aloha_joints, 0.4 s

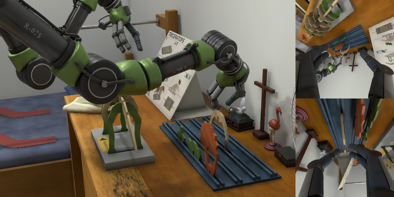R joints -12 38 62 17 -55 -160, 745 19 162, 0 50 -87, -100 1 1, 20, tips 0 -19 145, 12 18 146, -12 18 146. L joints 20 16 127 7 -105 -136, 539 294 299, 23 -46 -86, 68 71 -20, 79, tips 0 49 146, 12 -48 147, -12 -48 147. Torso joints 795. Base. Camera 209 -1092 593, 25 91 -32, 96 -27 -4
[0.341, 0.277, 2.215, 0.115, -1.826, -2.378, 0.63, 0.000, 0.049, 0.146, 0.012, -0.048, 0.147, -0.012, -0.048, 0.147, -0.214, 0.663, 1.088, 0.288, -0.954, -2.796, 0.16, 0.000, -0.019, 0.145, 0.012, 0.018, 0.146, -0.012, 0.018, 0.146, 0.795, 0.000, 0.000, 0.000]

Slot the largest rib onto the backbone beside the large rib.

[0.341, 0.277, 2.215, 0.115, -1.826, -2.378, 0.63, 0.000, 0.049, 0.146, 0.012, -0.048, 0.147, -0.012, -0.048, 0.147, -0.213, 0.662, 1.066, 0.298, -0.928, -2.810, 0.16, 0.000, -0.019, 0.145, 0.012, 0.018, 0.146, -0.012, 0.018, 0.146, 0.795, 0.000, 0.000, 0.000]
